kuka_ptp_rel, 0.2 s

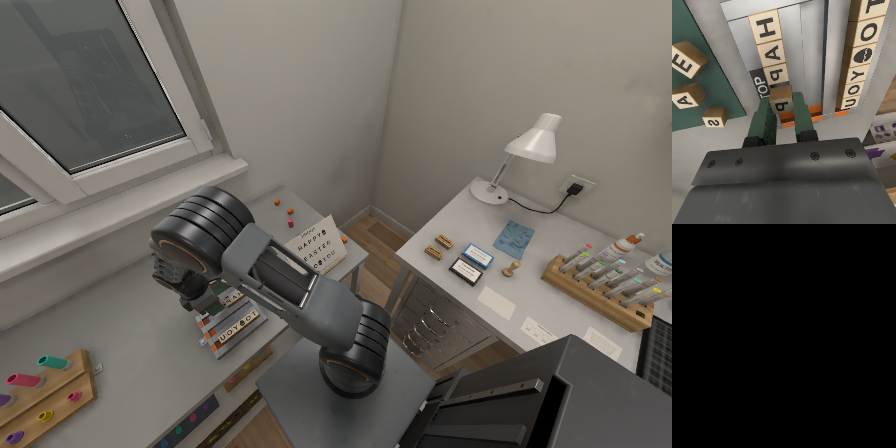R joints -26 41 103 0 43 116, 448 192 56, -12 -5 -99, -99 0 12, 23. Torso joints 477. Base. Camera -3 113 742, 48 -45 -75, -69 -73 0

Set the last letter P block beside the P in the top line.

PTP_REL {A1 0.25, A2 0.92, A3 -0.01, A4 -0.04, A5 -0.89, A6 -0.22}
GRIP(19.2)
